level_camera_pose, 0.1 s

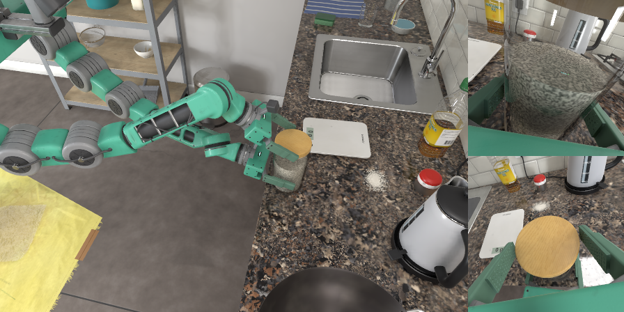R 147 666 656, 82 58 -5, -6 0 -100, 104. L 169 789 651, 94 18 -29, -30 0 -96, 99. Base. Camera 1756, -1 74 67, 100 1 0
R537667414582558495494500400104 L542697413594518471470500404099 B500500500

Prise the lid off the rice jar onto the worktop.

R538667414582557495494500400104 L542697413594518471470500405085
